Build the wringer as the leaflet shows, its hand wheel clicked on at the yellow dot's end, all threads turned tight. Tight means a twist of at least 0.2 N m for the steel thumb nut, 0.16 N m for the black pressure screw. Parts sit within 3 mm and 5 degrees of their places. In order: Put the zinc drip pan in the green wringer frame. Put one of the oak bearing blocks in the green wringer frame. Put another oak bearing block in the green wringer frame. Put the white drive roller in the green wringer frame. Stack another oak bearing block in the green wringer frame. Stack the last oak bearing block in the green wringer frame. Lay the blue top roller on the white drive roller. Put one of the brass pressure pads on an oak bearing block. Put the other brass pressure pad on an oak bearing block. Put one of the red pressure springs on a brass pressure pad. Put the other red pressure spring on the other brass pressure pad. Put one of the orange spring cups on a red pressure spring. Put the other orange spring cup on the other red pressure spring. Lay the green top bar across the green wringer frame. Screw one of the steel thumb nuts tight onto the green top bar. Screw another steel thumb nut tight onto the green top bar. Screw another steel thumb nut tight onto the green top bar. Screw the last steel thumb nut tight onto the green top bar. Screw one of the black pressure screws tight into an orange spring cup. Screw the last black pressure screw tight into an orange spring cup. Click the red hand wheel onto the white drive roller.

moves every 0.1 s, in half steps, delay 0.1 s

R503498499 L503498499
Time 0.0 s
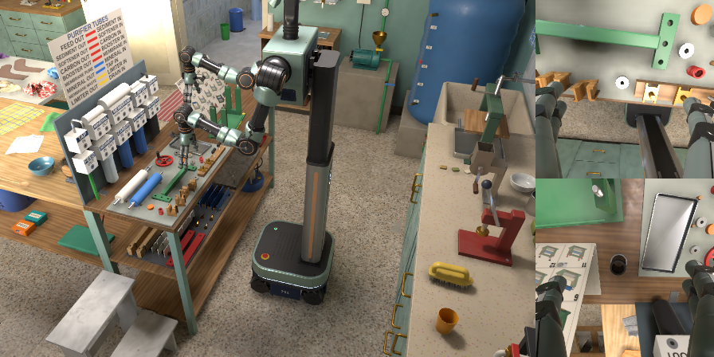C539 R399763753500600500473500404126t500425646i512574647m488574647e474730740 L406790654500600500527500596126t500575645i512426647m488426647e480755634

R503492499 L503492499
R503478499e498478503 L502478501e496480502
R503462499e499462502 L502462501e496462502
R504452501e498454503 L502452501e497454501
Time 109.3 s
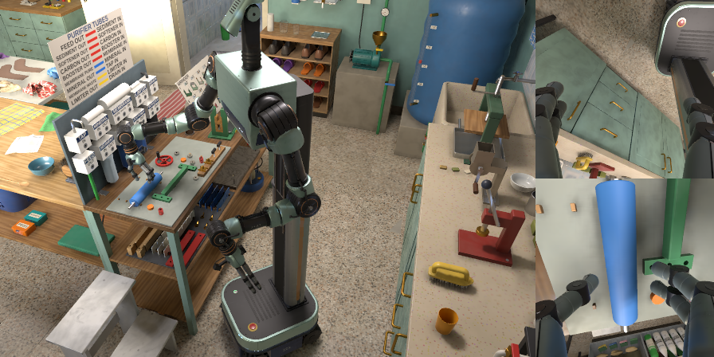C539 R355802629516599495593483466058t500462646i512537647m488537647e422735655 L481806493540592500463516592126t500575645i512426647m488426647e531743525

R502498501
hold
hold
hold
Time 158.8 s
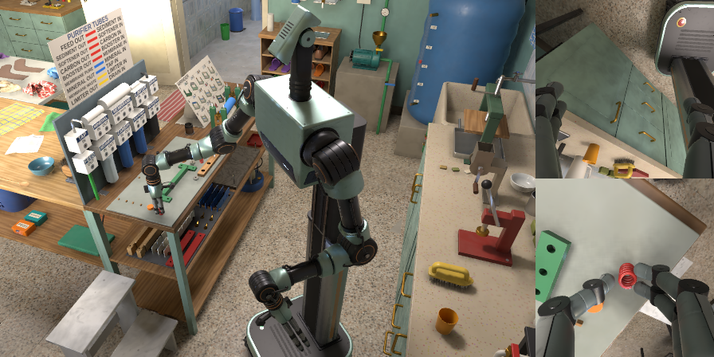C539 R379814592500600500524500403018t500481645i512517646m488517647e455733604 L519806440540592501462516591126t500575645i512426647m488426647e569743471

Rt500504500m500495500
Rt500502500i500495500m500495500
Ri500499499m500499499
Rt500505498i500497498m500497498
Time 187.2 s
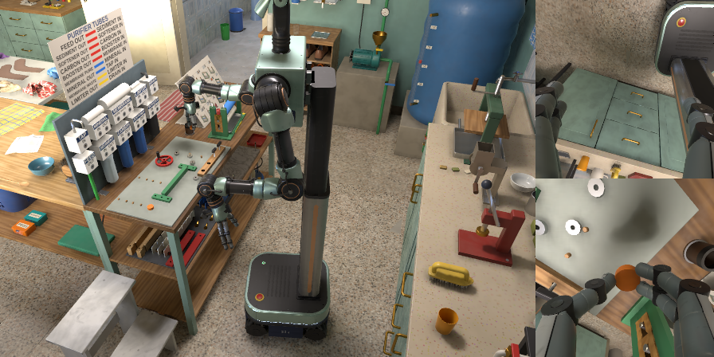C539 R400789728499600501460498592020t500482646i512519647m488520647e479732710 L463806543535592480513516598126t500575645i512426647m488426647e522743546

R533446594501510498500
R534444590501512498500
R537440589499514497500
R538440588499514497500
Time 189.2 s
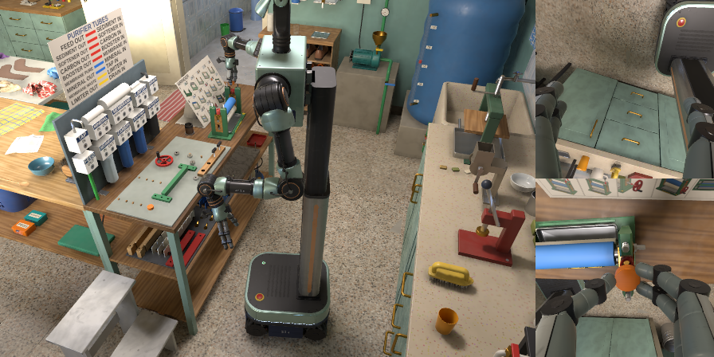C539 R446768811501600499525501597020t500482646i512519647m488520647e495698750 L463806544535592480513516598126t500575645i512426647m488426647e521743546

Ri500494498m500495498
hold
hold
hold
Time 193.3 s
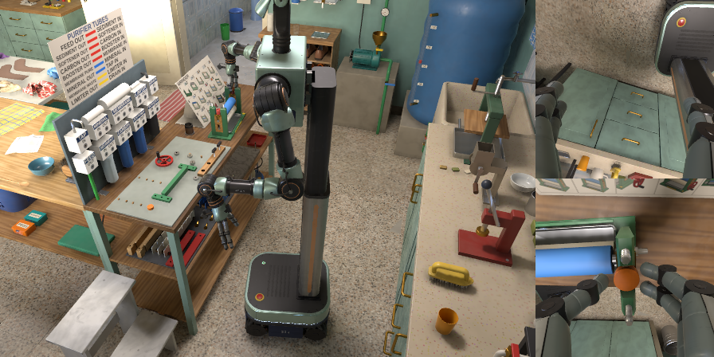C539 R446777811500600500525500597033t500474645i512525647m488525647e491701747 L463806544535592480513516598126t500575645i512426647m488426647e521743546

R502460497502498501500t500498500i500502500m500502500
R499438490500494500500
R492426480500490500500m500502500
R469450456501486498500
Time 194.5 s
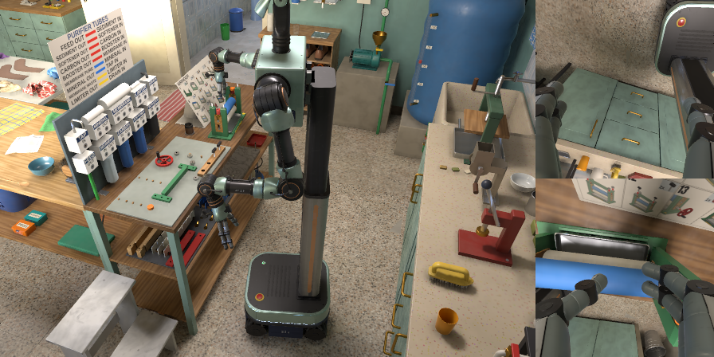C539 R432780794502600503506497600037t500472645i512527647m488527647e493709743 L463805544535592480513516598126t500575645i512426647m488426647e522743546

hold
hold
hold
hold
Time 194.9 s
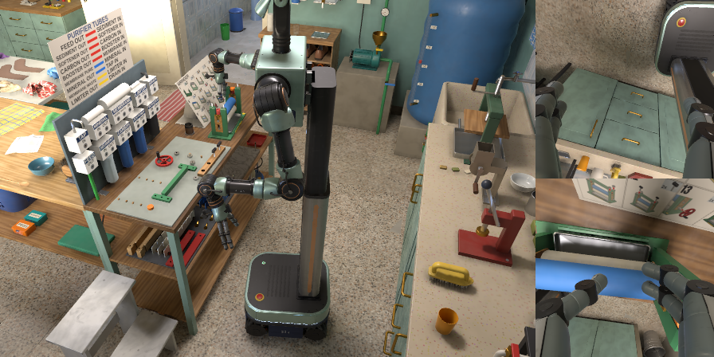C539 R432781794502600503505497600037t500472645i512527647m488527647e492710743 L463806543535592480513516598126t500575645i512426647m488426647e522743546

B502504503
B504512509
B507522515
B510531522
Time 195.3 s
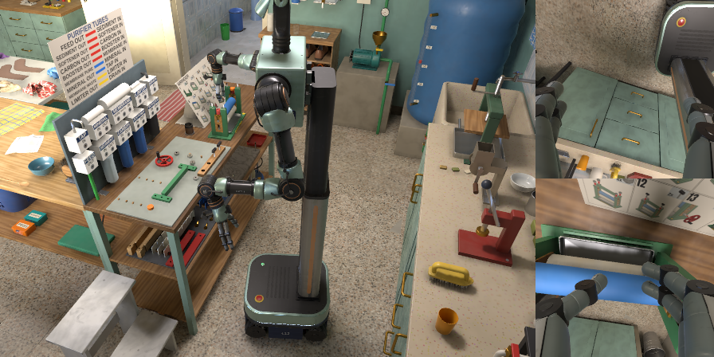C539 R428781790502600502503498600037t500472645i512527647m488527647e490710740 L464805540535592481512516598126t500575645i512426647m488426647e521743544

B513539527
B515546532
B517552537
B518557541
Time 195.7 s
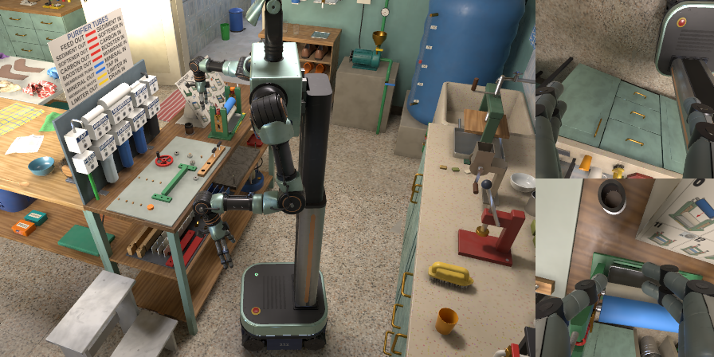C539 R406781763502600503495497600037t500472645i512527647m488527647e474710721 L463806517537592484503516599126t500575645i512426647m488426647e521743527

B519562545
B520565546
B520565547
B520566547
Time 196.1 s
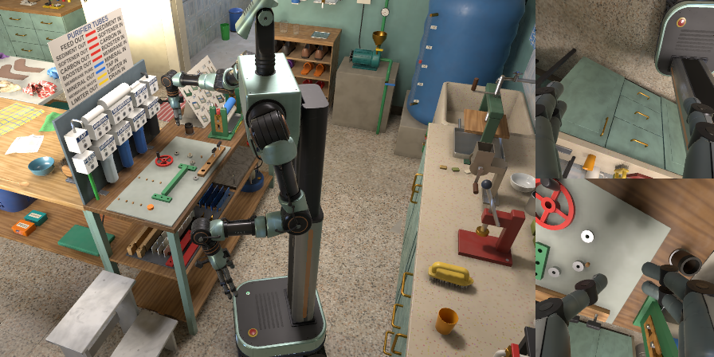C539 R378781719502600503481497598037t500472645i512527647m488527647e451710688 L467806483538592489490516598126t500575645i512426647m488426647e523743502

B520565547
B520563545
B518559542
B517554539
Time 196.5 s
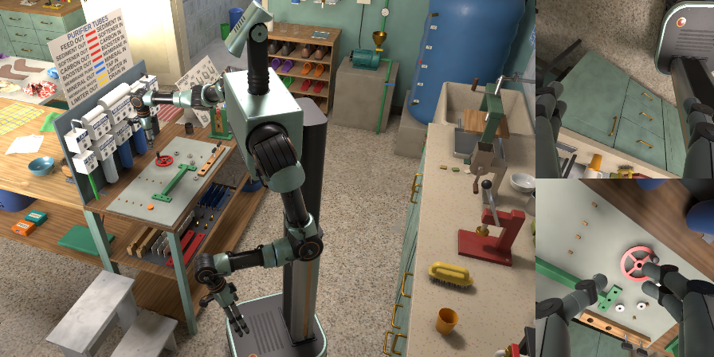C539 R355781670501600503468497595037t500472645i512527647m488527647e432710649 L476806449540592495476516596126t500575645i512426647m488426647e529743475

B516550537
B514543531
B511535525
B509528520
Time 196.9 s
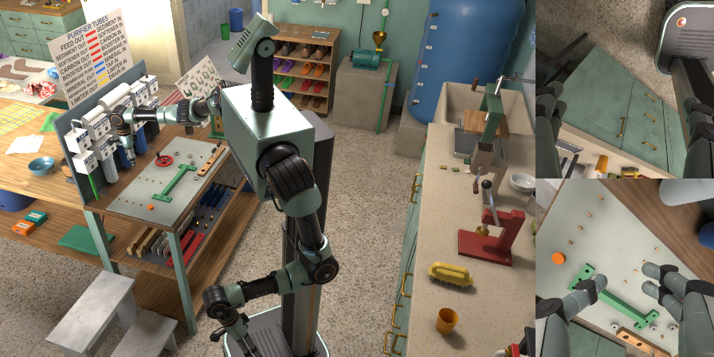C539 R344779631500600504458496591037t500472645i512527647m488527647e421710617 L487806423539592499466515593126t500575645i512426647m488426647e536743456

B507518513
B504509507
hold
hold
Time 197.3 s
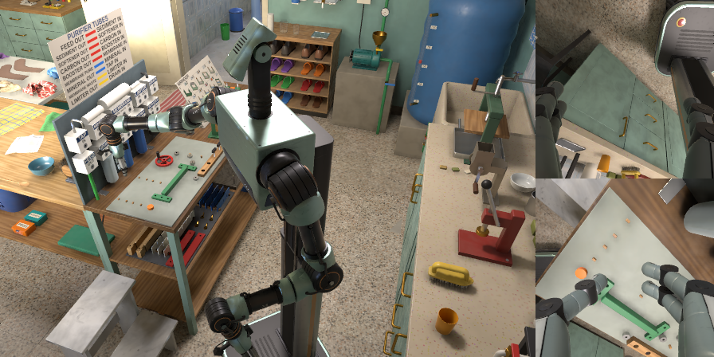C539 R340780618501600504455497589037t500472645i512527647m488527647e417710604 L490806416540592500463516592126t500575645i512426647m488426647e540743447

hold
hold
hold
hold
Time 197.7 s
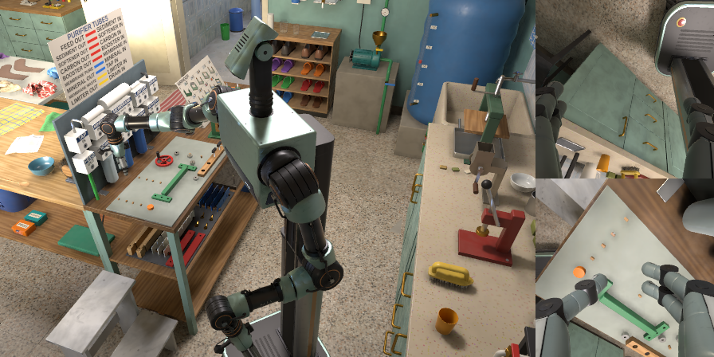C539 R340781620501600503455497589037t500472645i512527647m488527647e417710604 L490805417540592500463516592126t500575645i512426647m488426647e540743448

hold
hold
hold
R506500499
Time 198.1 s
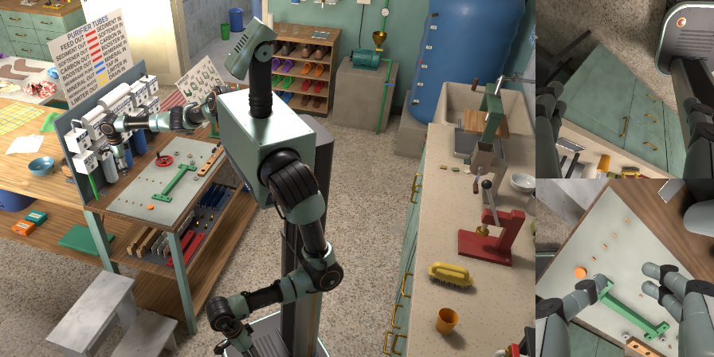C539 R340780619501600503455497589037t500472645i512527647m488527647e417710604 L490806417540592500463516592126t500575645i512426647m488426647e540743448

R515510488
R528524476500498500500
R548544465497498501500
R560556456497498501500
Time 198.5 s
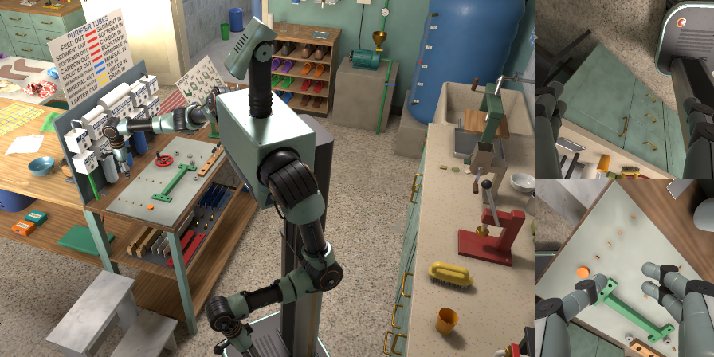C539 R343785616501600503454497589037t500472645i512527647m488527647e420711606 L490806417540592500463516592126t500575645i512426647m488426647e540743448

R567564451497496501500
R569566447497496501500
R564562451497498501500
R555554457497498501500
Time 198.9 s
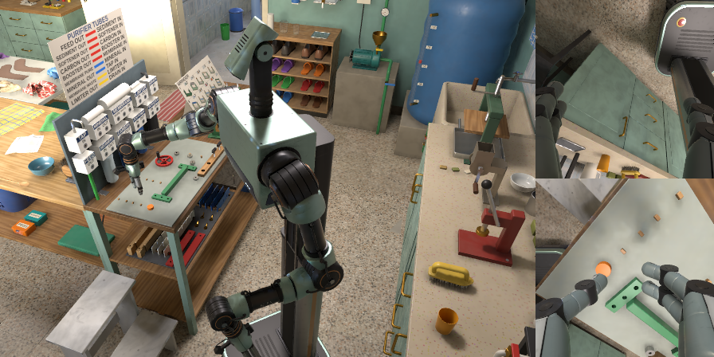C539 R357799606500600502452498588037t500472645i512527647m488527647e432717610 L490805417540592500463516592126t500575645i512426647m488426647e540743448

R542538470497498501500
R527522482497498501500
R513508492
hold
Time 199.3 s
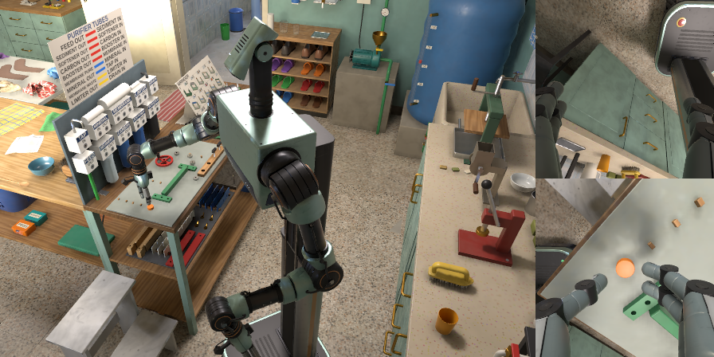C539 R365807600500600500451500587037t500472645i512527647m488527647e439721610 L490806417540592500463516592126t500575645i512426647m488426647e540743448

hold
hold
R506512502
R509528504
R511538505
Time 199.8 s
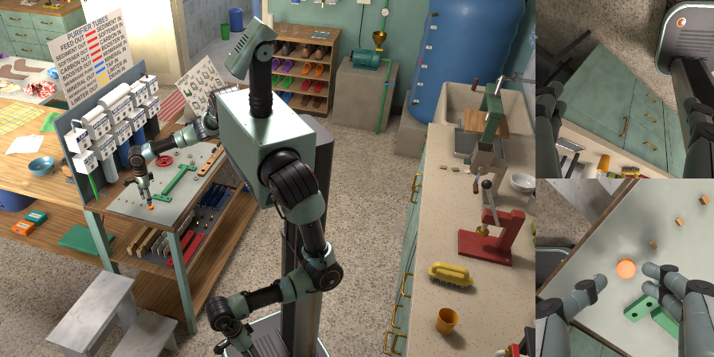C539 R365809600500600500451500587037t500472645i512527647m488527647e439722609 L490806417540592500463516592126t500575645i512426647m488426647e540743448

R508540506
R506534502
R503524499
hold
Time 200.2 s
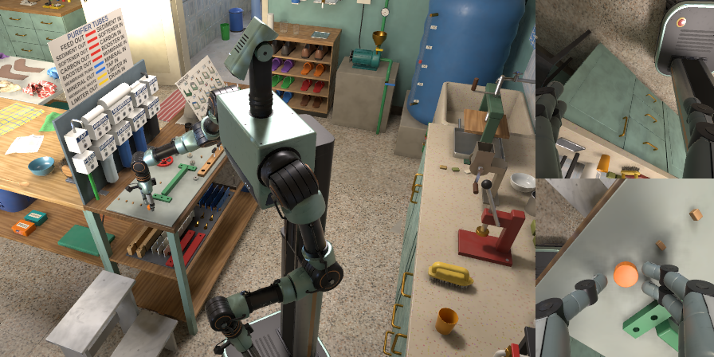C539 R366817601500600500451500587037t500472645i512527647m488527647e439726605 L490806417540592500463516592126t500575645i512426647m488426647e540743448

R503500499
R503498499
Rt500504500i500495500m500496500
Ri500494500m500495500
R503498499t500504500m500495500
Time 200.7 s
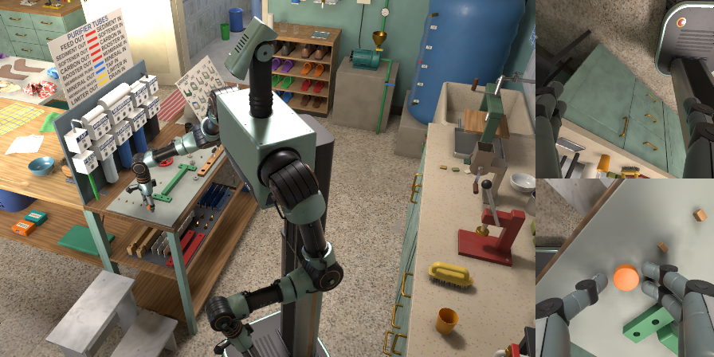C539 R366818601500600500451500587034t500474645i512525647m488525647e439726604 L490806417540592500463516592126t500575645i512426647m488426647e540743448

Rt500504500i500494500m500495500
Rt500504500i500494500m500495500
Rt500504500i500494500m500495500
Rt500504500i500494499m500495500
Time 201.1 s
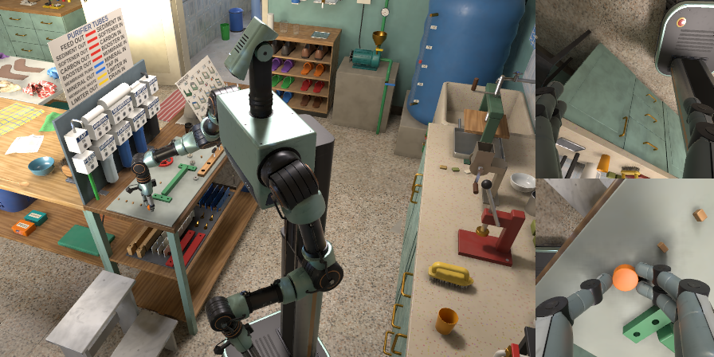C539 R366818601500600500451500587024t500478645i512519647m488519647e439726604 L490806417540592500463516592126t500575645i512426647m488426647e540743448

Rt500499500i500499499m500495500
Rt500501500i500498499m500499500
Rt500505499i500495499m500498499
Rt500507498i500494499m500498499
Rt500507498m500497499
Rm500496499
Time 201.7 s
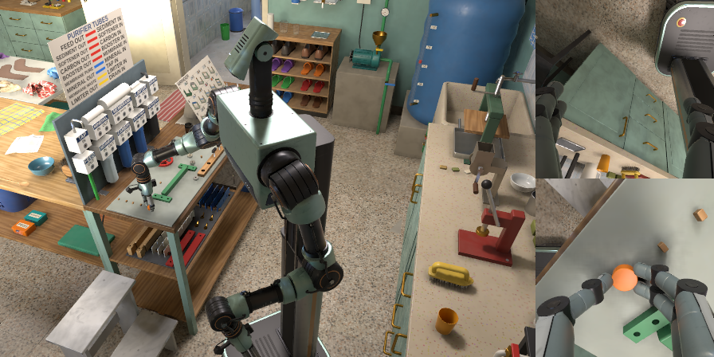C539 R366818601500600500451500587021t500479646i512517647m488517647e439726604 L490806417540592500463516592126t500575645i512426647m488426647e540743448

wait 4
R502500501
hold
hold
R499482502
R494460506
R478438514503502499500
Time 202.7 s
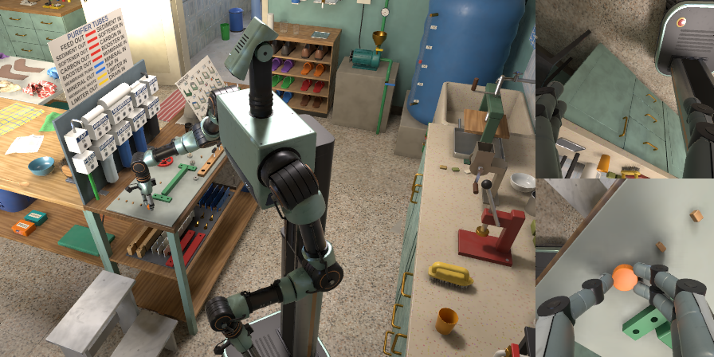C539 R366816601500600500451500587020t500479646i512517647m488516647e439726604 L490806417540592500463516592126t500575645i512426647m488426647e540744448

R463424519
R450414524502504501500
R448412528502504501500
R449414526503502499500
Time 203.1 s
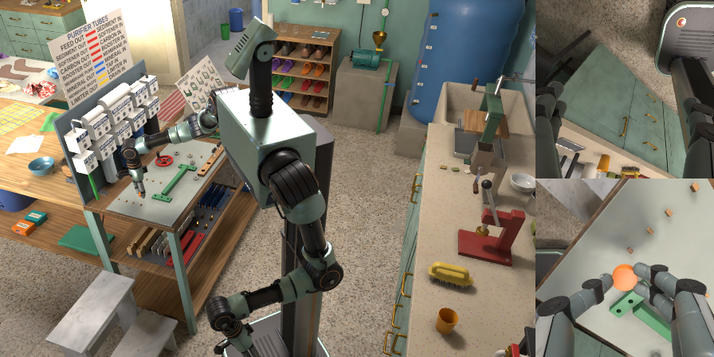C539 R357800606500600502453498588020t500479646i512517647m488516647e434719609 L490806417540592500463516592126t500575645i512426647m488426647e540744448

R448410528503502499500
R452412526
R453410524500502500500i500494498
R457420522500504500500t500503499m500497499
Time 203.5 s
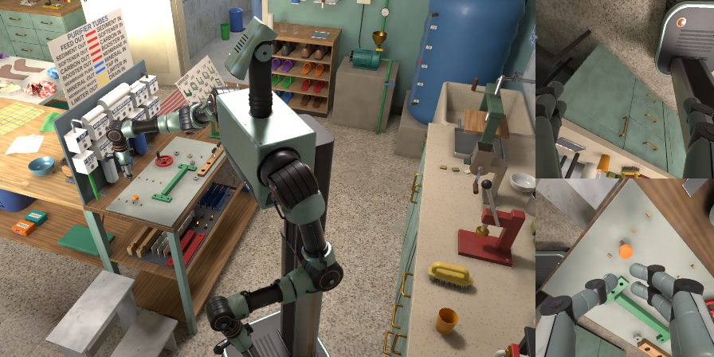C539 R345781612500600503454498589012t500484644i512513646m488514646e426712610 L490806417540592500463516592126t500575645i512426647m488426647e540743448

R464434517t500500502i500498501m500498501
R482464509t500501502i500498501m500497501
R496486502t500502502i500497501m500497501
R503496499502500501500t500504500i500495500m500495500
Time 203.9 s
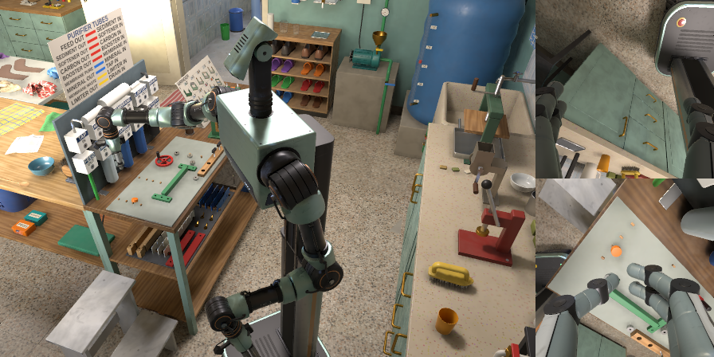C539 R339771615500600502456498590008t500485646i512510647m488511647e418707608 L490806417540592500463516592126t500575645i512426647m488426647e540743448

Rt500505500i500495500m500495500
Rt500506500i500496500m500495500
Rt500501500i500503500m500502500
R508506498499494502500t500490500i500513500m500512500
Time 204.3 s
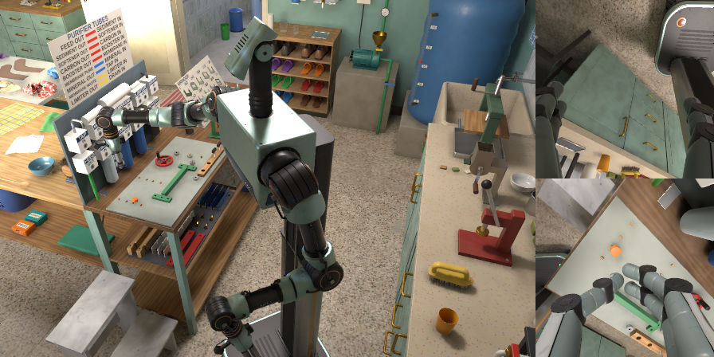C539 R339771615500600503456497590000t500491646i512505647m488506647e418707608 L490805417540592500463516592126t500575645i512426647m488426647e540743448

R518520498497484505500t500480500i500521500m500521500
R531540501494470508500t500483500i500518500
R542556502492458512500
R549568502488450514500
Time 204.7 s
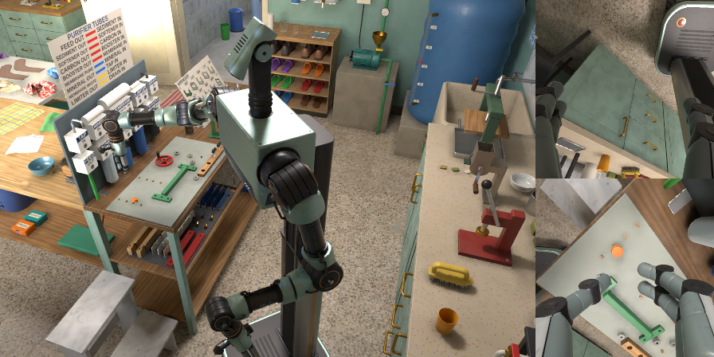C539 R343777615495600500442497581033t500474646i512524647m488524647e423708612 L490806417540592500463516592126t500575645i512426647m488426647e540743448

R550574500486446514500
R550576500485444512500
R552576501483444511500
R546570499483448508500
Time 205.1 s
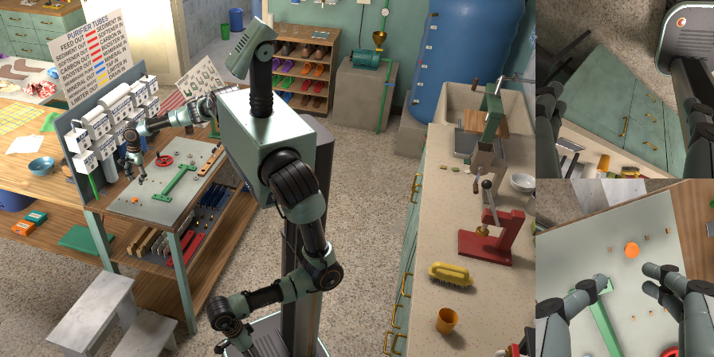C539 R353794615489598486415498552037t500472646i512527647m488527647e434708618 L490805417540592500463516592126t500575645i512426647m488426647e540743448

R539558499487456506500
R527538499491470503500
R517520499493482503500
R511510498
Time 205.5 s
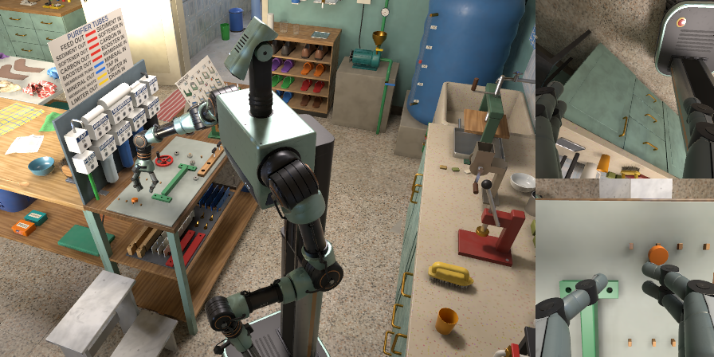C539 R360805615491596474404498527037t500472646i512527647m488527647e436713616 L490805417540592500463516592126t500575645i512426647m488426647e540744448

R506502499500496500500
hold
hold
hold
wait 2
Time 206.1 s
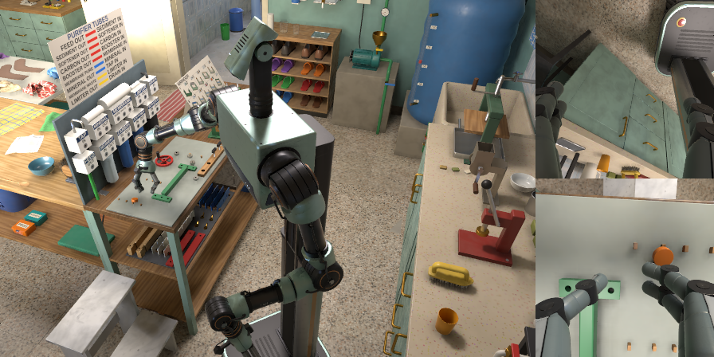C539 R361806615491596473403498524038t500472646i512527647m488527647e435714615 L490806417540592500463516592126t500575645i512426647m488426647e540744448

R504496498
hold
R503496499
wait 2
B502499500
B510494502
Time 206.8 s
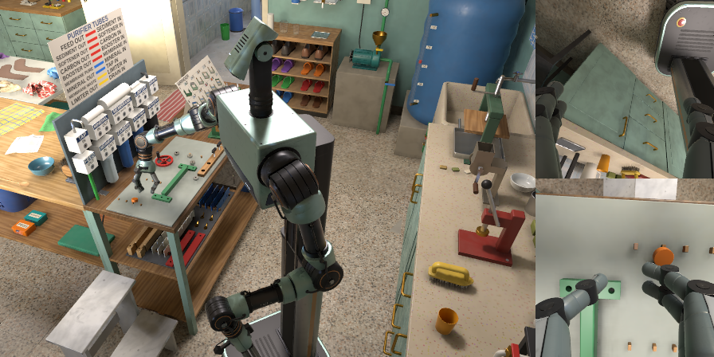C539 R361806615491596473403498524038t500472646i512527647m488527647e436714615 L490806417540592500463516592126t500575645i512426647m488426647e540744448

B522488504
B530485505
B526487505
B515492503
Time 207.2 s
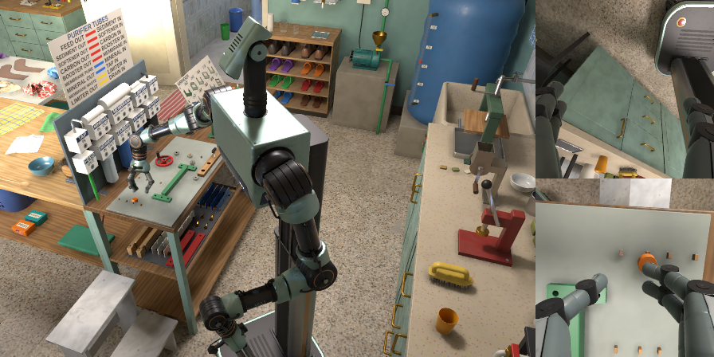C539 R352805614491596473403497523038t500472646i512527647m488527647e426714615 L483805417539592500462516591126t500575645i512426647m488426647e531743448

hold
hold
hold
hold
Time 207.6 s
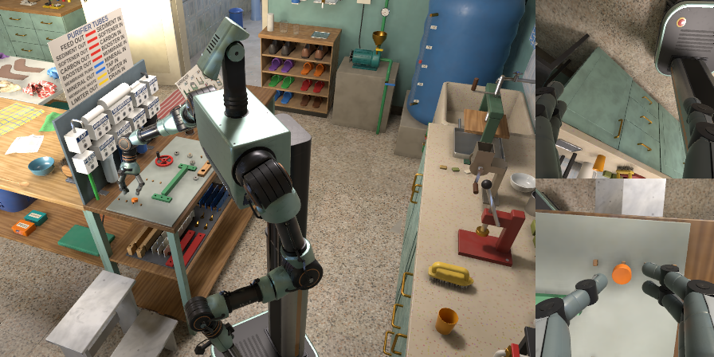C539 R345807613492596473402498522038t500472646i512527647m488527647e421713615 L477806417540592501462516591126t500575645i512426647m488426647e528743448

hold
hold
hold
hold
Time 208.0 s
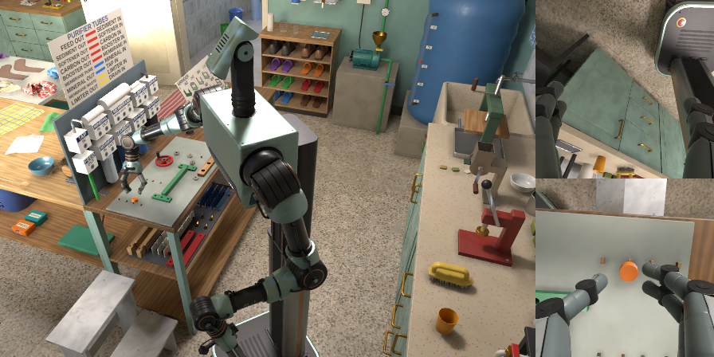C539 R346806613492596473403498522038t500472646i512527647m488527647e421714614 L478806417540592501462516591126t500575645i512426647m488426647e527744449

hold
hold
hold
L498500499
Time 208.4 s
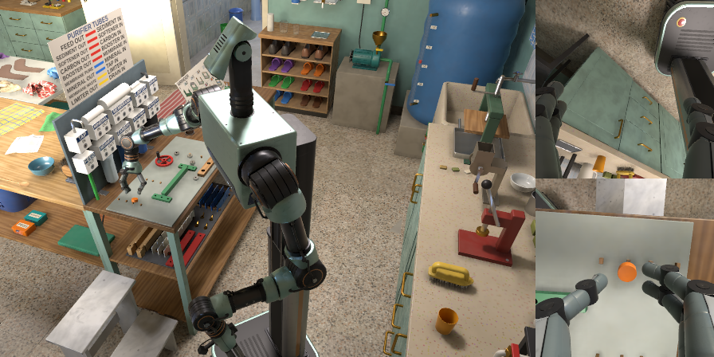C539 R347806613492596473403498522038t500472646i512527647m488527647e421714615 L479805417540592501462516591126t500575645i512426647m488426647e528743449

hold
hold
hold
R503512499
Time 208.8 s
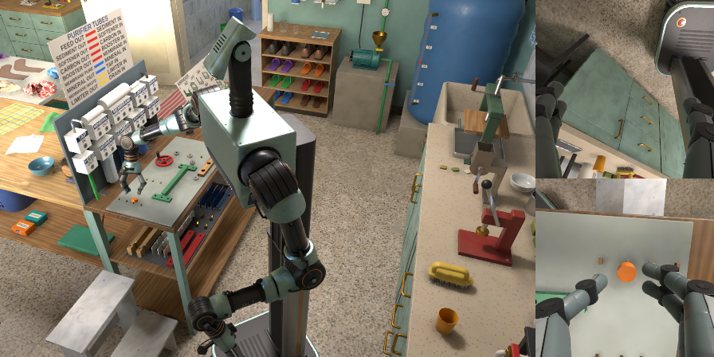C539 R346806613492596473403498522038t500472646i512527647m488527647e421714614 L478806417540592501462516591126t500575645i512426647m488426647e527744449

R502528501
R500538500
R500540500
R501534498502502501500
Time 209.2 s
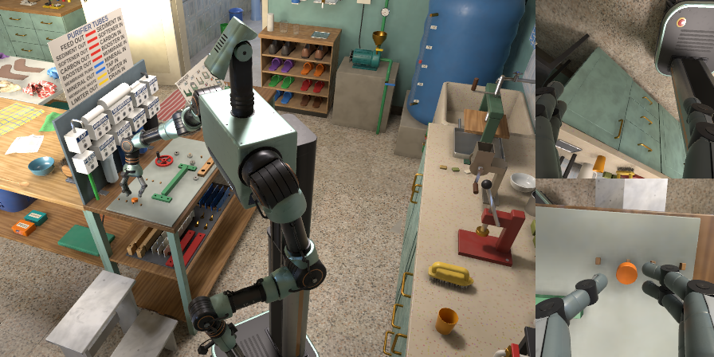C539 R346811613492596473403498522038t500472646i512527647m488527647e418717610 L478806417540592501462516591126t500575645i512426647m488426647e527744449

R501522498
hold
R504500501
hold
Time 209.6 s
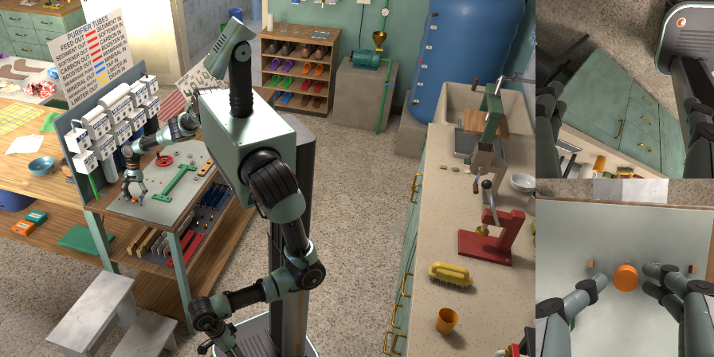C539 R346817613491596473403498523038t500472646i512527647m488527647e415720605 L478806417540592501462516591126t500575645i512426647m488426647e527744449

Rt500505500i500496500m500495500
Ri500495500
Rt500505500i500495500m500494500
Rt500505500i500495500m500494500
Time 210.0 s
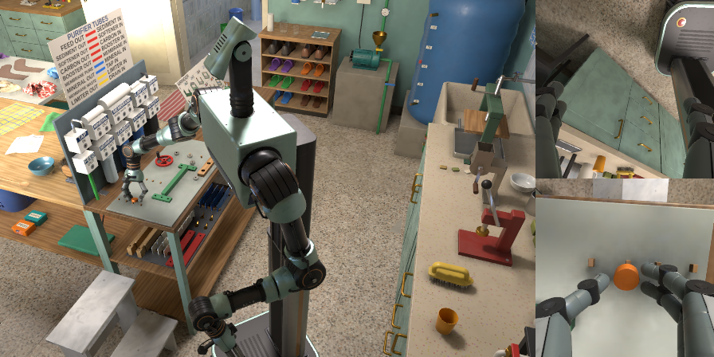C539 R346817613491596474403498523032t500475646i512524647m488524647e415720605 L478806417540592501462516591126t500575645i512426647m488426647e527744449

Rt500505500i500495500m500494500
Rt500505500i500495500m500494500
Rt500501500i500495500m500497500
Rt500503499i500499499m500498499
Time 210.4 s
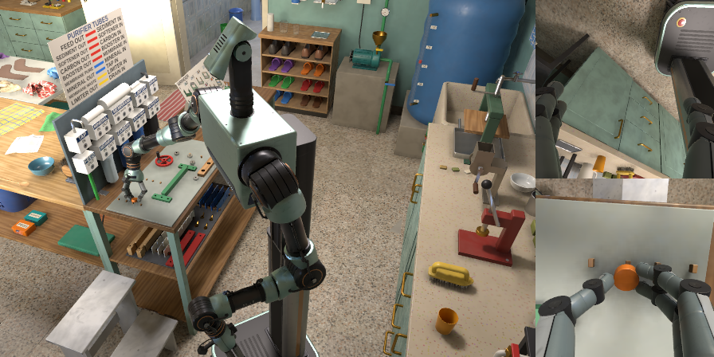C539 R346817613491596473403497523022t500480646i512519647m488519647e415720605 L478806417540592501462516591126t500575645i512426647m488426647e527744449

Rt500506498i500497499m500496498
Rt500507497
Rt500507498i500496499m500495499
hold
Ri500495498m500494498
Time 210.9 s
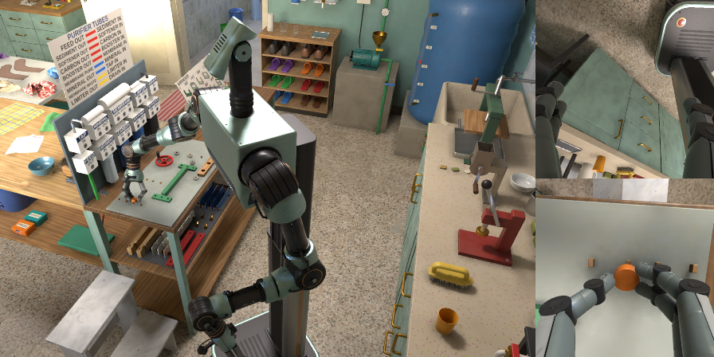C539 R346817613491596473403498523020t500481645i512519647m488518647e415720605 L478806417540592501462516591126t500575645i512426647m488426647e527744449

hold
hold
R500480500500504500500
R500458500502514497500
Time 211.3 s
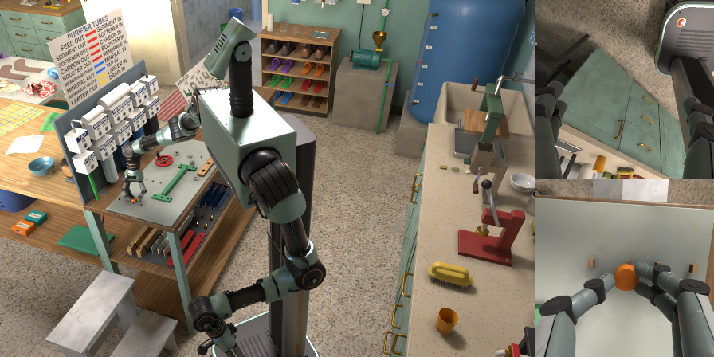C539 R346817613491596473403498523020t500481646i512519646m488518647e415720605 L478806417540592501462516591126t500575645i512426647m488426647e527744449

R495434504506530492500
R488416504508544488500
R479404506509552487500
R475402505509554487500
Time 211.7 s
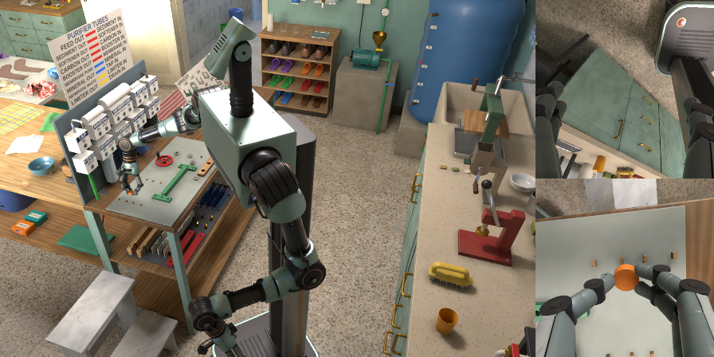C539 R344805614492597479409501542020t500481646i512519646m488518647e420714614 L478806417540592501462516591126t500575645i512426647m488426647e527744449

R472400506511556488500
R474400507509554489500
R475398505509556489500
R479400503511556491500
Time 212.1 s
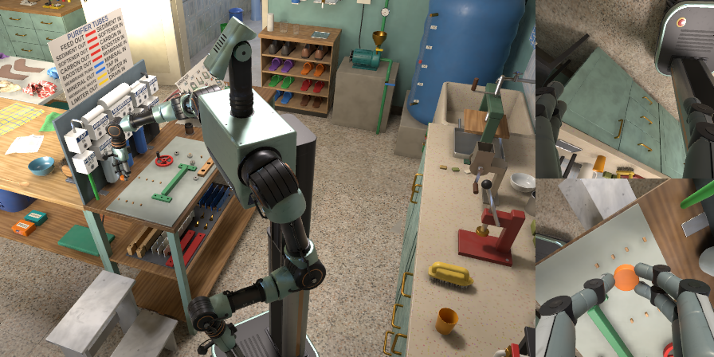C539 R338784616494599489434504575020t500481646i512519646m488518647e418702621 L478806417540592501462516591126t500575645i512426647m488426647e527744449

R482412502510550492500
R484430502509540494500
R489452502506528494500
R496474502502516497500
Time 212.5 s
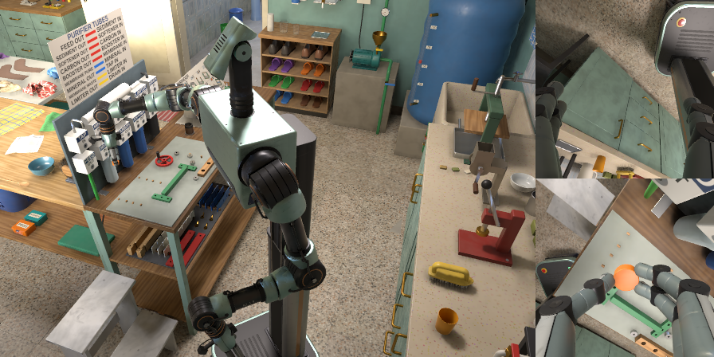C539 R333766617498600498465501594020t500481646i512519646m488518647e413695622 L478806417540592501462516591126t500575645i512426647m488426647e527744449

R500488500
R503494499
hold
hold
